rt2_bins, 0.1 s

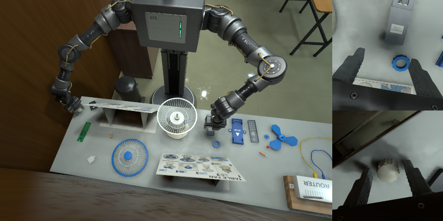R 508 -621 16, 1 0 -100, -97 26 0, 52. L 501 350 132, 0 0 -100, -8 100 0, 73. Base. Camera 878 189 1095, -41 -13 -90, -21 98 -5

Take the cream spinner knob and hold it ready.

0 128 128 128 128 128 128 135 128 128 128 128 128 128 87 128 128 128
